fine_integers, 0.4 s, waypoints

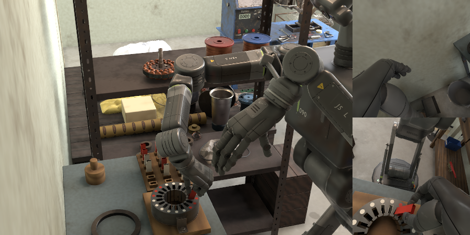R 406 -59 107, 12 -25 -96, -92 34 -21, 5, tips 15 34 124, 15 62 125, 7 45 63, -10 43 55, -22 42 51. L 424 240 431, 0 0 -100, -100 0 0, 96, tips 15 12 123, 21 -106 124, 4 -106 125, -13 -107 122, -28 -104 102. Camera 806 901 964, -29 -81 -50, -94 34 0
40617,-5893,10697,17231,-25402,4364,452,1548,3377,12421,1548,6151,12457,693,4507,6261,-995,4313,5547,-2204,4187,5076,42405,24027,43117,22208,-22207,-14,9600,1508,1198,12309,2107,-10568,12423,398,-10622,12529,-1253,-10688,12155,-2814,-10440,10220

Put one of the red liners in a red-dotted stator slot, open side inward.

40709,-7249,10439,17588,-27098,424,0,1628,4168,12210,1641,5431,12248,691,4513,6259,-1007,4336,5533,-2166,4188,5067,42388,23997,43129,22211,-22204,-13,9600,1508,1198,12309,2107,-10568,12423,399,-10622,12529,-1253,-10688,12155,-2813,-10440,10220
